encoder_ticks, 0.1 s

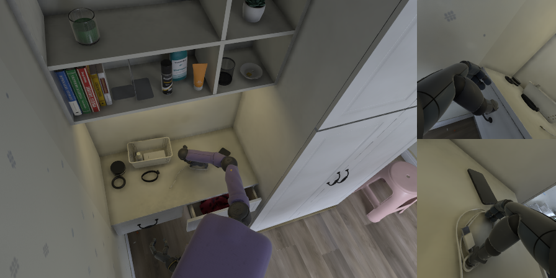R joints 77 62 -85 72 73 -109 163, 437 -561 15, 0 -1 -100, -89 -46 1, 81, tips 16 -9 105, 26 88 106, 7 88 106. L joints 19 21 -71 121 -53 -61 151, 400 -27 62, 54 -82 -21, -84 -55 0, 36, tips 17 -15 106, 26 -66 107, 7 -66 107. Torso joints 285. Camera 118 291 1688, 18 -53 -83, -89 -44 9
2925,2754,1081,2864,2880,805,3899,81,16,-9,105,26,88,106,7,88,106,2264,2289,1240,3428,1443,1354,3766,36,17,-15,106,26,-66,107,7,-66,107,285

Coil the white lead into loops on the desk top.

2923,2755,1081,2863,2883,807,3897,81,18,-7,105,26,88,106,7,88,107,2265,2289,1240,3429,1443,1353,3765,36,17,-15,105,26,-66,107,7,-66,106,285
